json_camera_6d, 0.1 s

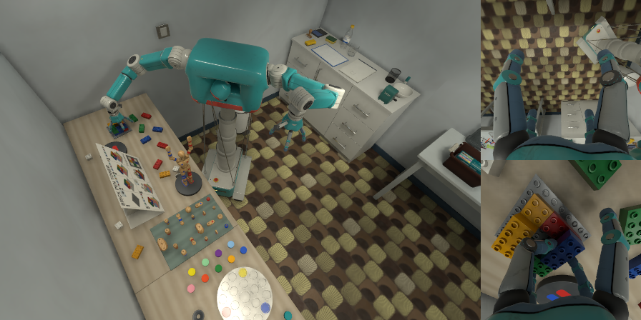R -801 -226 1601, -7 53 84, 65 66 -37, 25, tips 0 -16 121, 76 0 122, 0 22 122, -75 0 122. L 206 -106 1042, -7 54 84, -98 -21 5, 126, tips 0 73 123, 73 0 123, 0 -73 123, -73 0 123. Base. Camera 1321, 7 -54 -84
{"right": {"position": [-0.801, -0.226, 1.601], "rotation": [0.756, -0.524, 0.393, 0.651, 0.665, -0.367], "gripper": 0.025, "thumb": [0.000, -0.016, 0.121], "index": [0.076, 0.000, 0.122], "middle": [0.000, 0.022, 0.122], "ring": [-0.075, 0.000, 0.122]}, "left": {"position": [0.206, -0.106, 1.042], "rotation": [-0.201, 0.818, -0.540, -0.977, -0.207, 0.050], "gripper": 0.126, "thumb": [0.000, 0.073, 0.123], "index": [0.073, 0.000, 0.123], "middle": [0.000, -0.073, 0.123], "ring": [-0.073, 0.000, 0.123]}, "base": [0.000, 0.000, 0.000]}

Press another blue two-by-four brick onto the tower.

{"right": {"position": [-0.801, -0.219, 1.612], "rotation": [0.756, -0.526, 0.390, 0.651, 0.664, -0.368], "gripper": 0.010, "thumb": [0.000, 0.007, 0.106], "index": [0.076, 0.000, 0.121], "middle": [0.000, -0.013, 0.100], "ring": [-0.075, 0.000, 0.122]}, "left": {"position": [0.205, -0.106, 1.042], "rotation": [-0.201, 0.819, -0.538, -0.977, -0.206, 0.050], "gripper": 0.126, "thumb": [0.000, 0.073, 0.123], "index": [0.073, 0.000, 0.123], "middle": [0.000, -0.073, 0.123], "ring": [-0.073, 0.000, 0.123]}, "base": [0.000, 0.000, 0.000]}
